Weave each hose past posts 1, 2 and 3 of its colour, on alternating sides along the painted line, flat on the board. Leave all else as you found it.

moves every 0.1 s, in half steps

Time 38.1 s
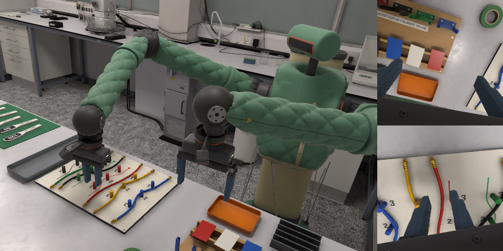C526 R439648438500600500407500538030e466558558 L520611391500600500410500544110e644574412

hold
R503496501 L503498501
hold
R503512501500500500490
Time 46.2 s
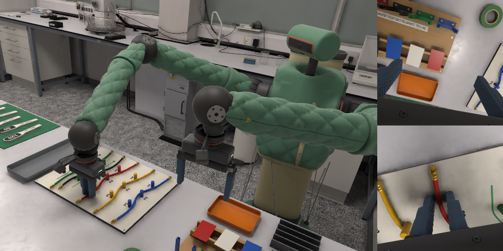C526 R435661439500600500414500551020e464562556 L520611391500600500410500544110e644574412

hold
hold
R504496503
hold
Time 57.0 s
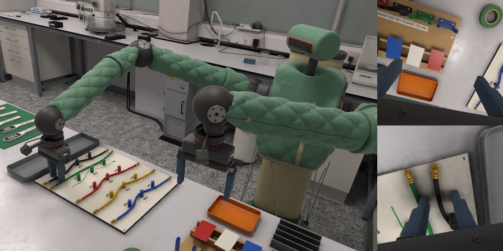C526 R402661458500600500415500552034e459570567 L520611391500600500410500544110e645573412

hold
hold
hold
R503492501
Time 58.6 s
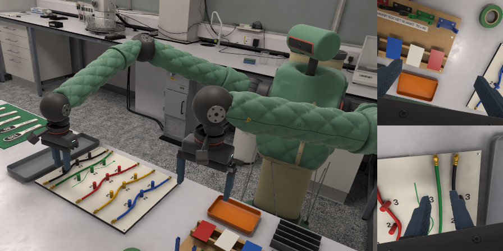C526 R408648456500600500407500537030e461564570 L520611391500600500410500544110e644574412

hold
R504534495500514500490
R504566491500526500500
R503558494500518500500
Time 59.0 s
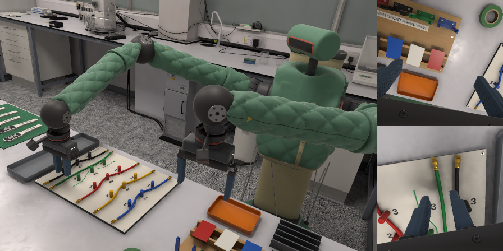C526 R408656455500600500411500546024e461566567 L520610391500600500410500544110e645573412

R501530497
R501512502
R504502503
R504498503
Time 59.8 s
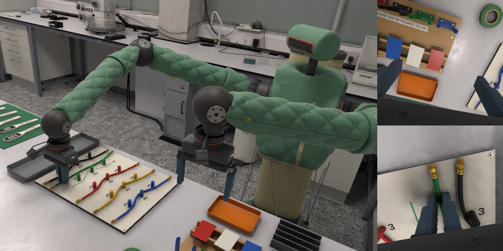C526 R408661454500600500413500549006e460568566 L520611391500600500410500544110e645574412

hold
hold
hold
R505462509
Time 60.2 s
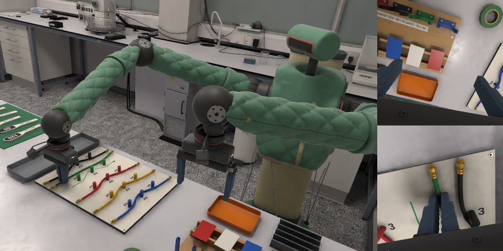C526 R408661454500600500413500549006e460568566 L520611391500600500410500544110e645573412

R511428517
R520406528
R524400539500502500500
R530402550
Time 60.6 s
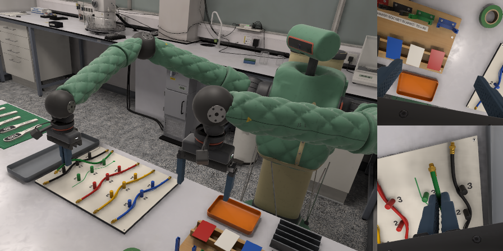C526 R411643460500600499413500550006e461562576 L520611391500600500410500544110e645573412

R536408556
R540416565
R543420570502502499500
R546424575
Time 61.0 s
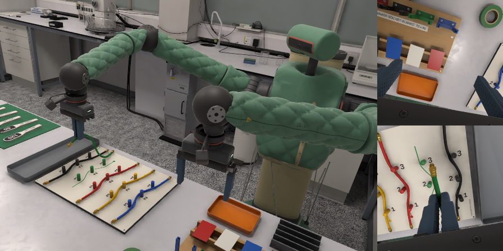C526 R419625473500600499414500550006e463558594 L520611391500600500410500544110e644574412

R547426577e503510567
R547434577e501520564
R545440573
R537448559
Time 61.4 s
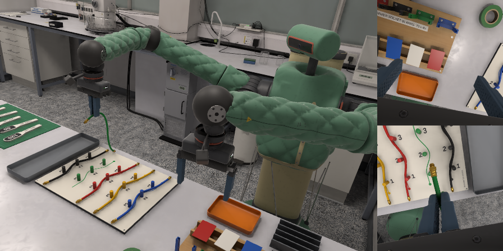C526 R429611490500600499414500550006e464562613 L520611391500600500410500544110e644574412

R530452543
R527452519
R526454502
R527462494
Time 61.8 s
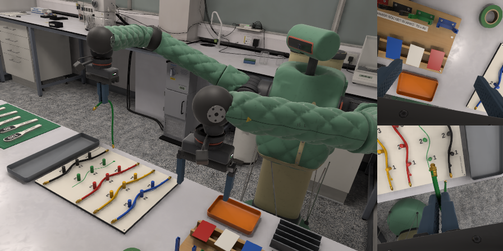C526 R435601495500600500414500551006e465561618 L520611391500600500410500544110e644574412

R527474492
R527486494
R527496494
R527506494
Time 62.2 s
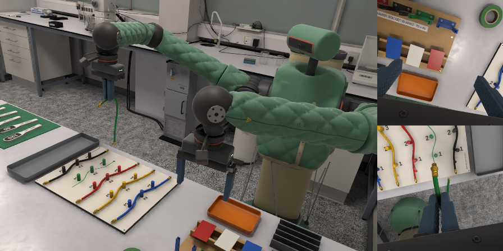C526 R440598493500600500414500551006e466559617 L520611391500600500410500544110e644574412

R525512495
R517510497
hold
hold
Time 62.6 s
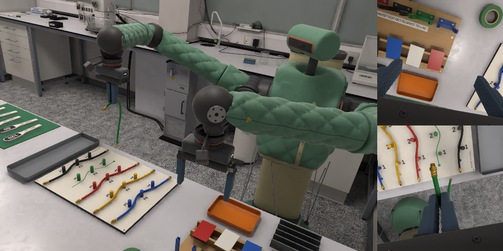C526 R443601492500600500414500551006e466559617 L520611391500600500410500544110e644574412

hold
hold
hold
hold
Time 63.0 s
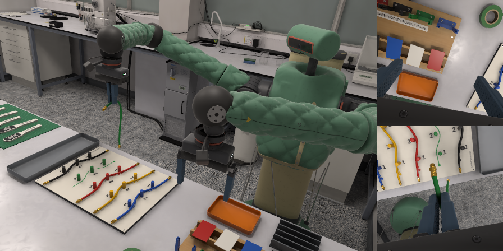C526 R443601492500600500414500551006e466559617 L520611391500600500410500544110e644574412

R496530480
R486562455
R477564433501502502500
R470548421499504503500e493478401
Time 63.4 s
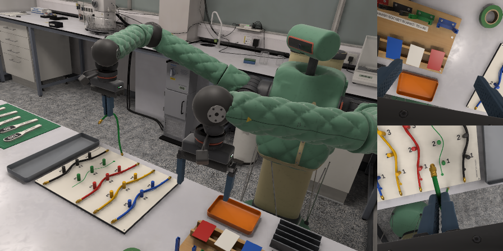C526 R440611483500600501414500551006e465556608 L520611391500600500410500544110e644574412

R470544414498506501500
R474550416498508501500
R478556423498508501500
R481564428498508501500
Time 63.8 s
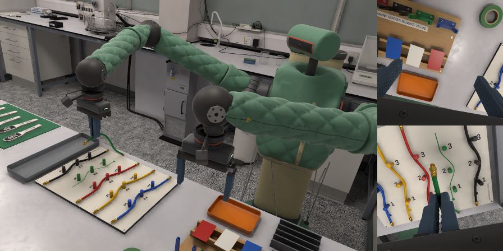C526 R433623465500600501417500556006e465553587 L520611391500600500410500544110e644574412

R481570437498510501500
R478572448498508501500
R460558474498496501500
R440542499498486501500
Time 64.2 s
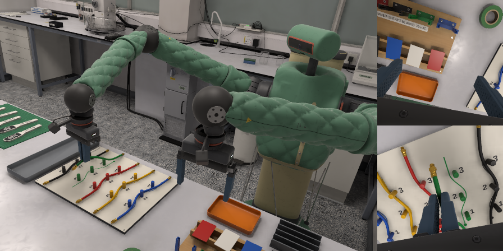C526 R426639454500600501419500558006e464556573 L520611391500600500410500544110e644574412

R429524521498482501500
R430516530498480501500 L502496503
R443524529498480501500
R464534522501482502500
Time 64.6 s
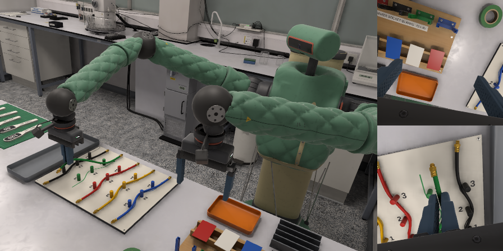C526 R413644458501600500412501547006e461563574 L520611391500600500410500544110e644574412

R497536499 L504498500
R529526475499502503500
R554514461500516500500 L504496500
R564504458500526500500
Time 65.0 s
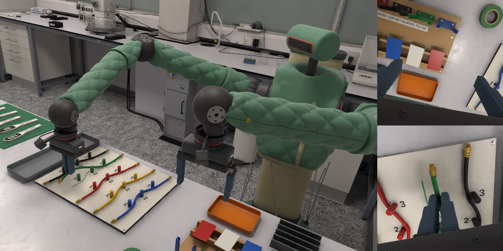C526 R416652454500600500412500547006e461564570 L520611391500600500410500544110e645574412

R544514471500524500500
R518526488500518500500
R501532497
R494524501498496501500 L501498502
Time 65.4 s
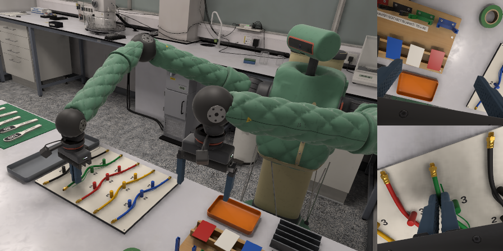C526 R421658450500600501419499558006e462564565 L520611391500600500410500544110e644574412

R494514501498492501500
R496504500500492500500 L504496503
R495500496500490500500
R495498491500490500514
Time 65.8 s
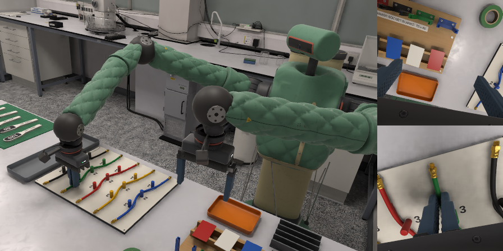C526 R419661449500600500415500552006e461566564 L520611391500600500410500544110e645574412

hold
R502496499 L503496501
hold
hold
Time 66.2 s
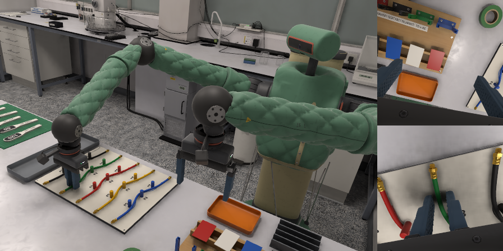C526 R418661449500600500414500551020e461566563 L520611391500600500410500544110e644574412

hold
hold
hold
hold
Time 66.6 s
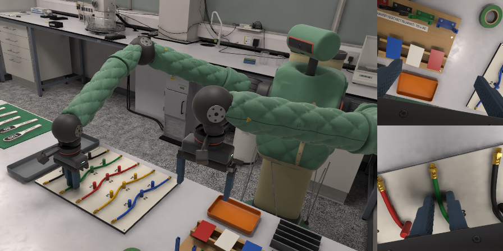C526 R418661449500600500414500551020e461566563 L520611391500600500410500544110e644574412

hold
hold
hold
R504470503500500500520
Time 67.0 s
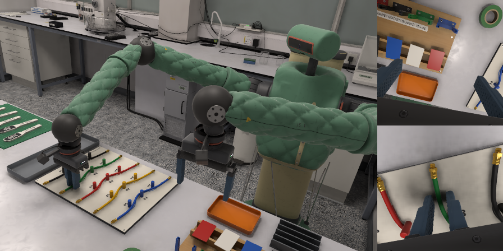C526 R418661449500600500414500551020e461566563 L520611391500600500410500544110e644574412

R505444504
R510422513
R515410524
R521408534
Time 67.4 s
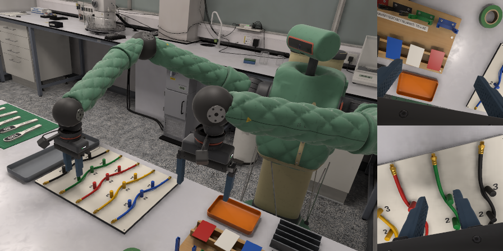C526 R420648450500600500414500550040e463560569 L520611391500600500410500544110e645574412

R525414541
R532420549
R535428554
R533440551 L503498501
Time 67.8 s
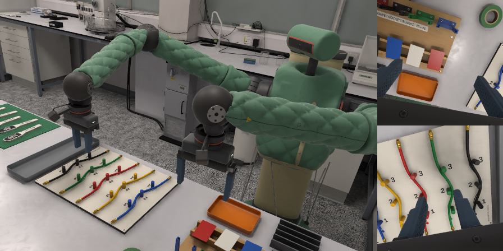C526 R425631460500600500414500550040e464555583 L520611391500600500410500544110e644574412

R527458540
R515476524
hold
hold
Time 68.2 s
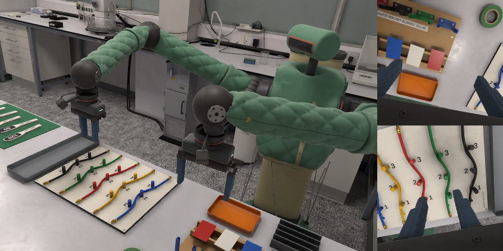C526 R429624467500600500414500550040e464554589 L520611391500600500410500544110e644574412

hold
hold
R505494504
hold
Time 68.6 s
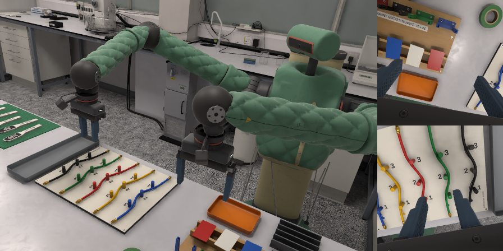C526 R429624467500600500414500551040e464554589 L520611391500600500410500544110e644574412

hold
hold
hold
hold
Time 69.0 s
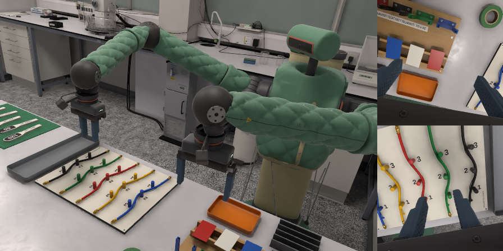C526 R429624467500600500414500551040e464554589 L520611391500600500410500544110e644574412

hold
R503496501
hold
hold
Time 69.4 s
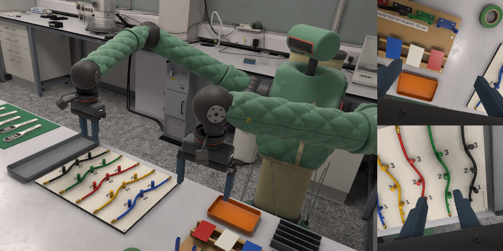C526 R429624467500600500414500550040e464554589 L520611391500600500410500544110e644574412

done
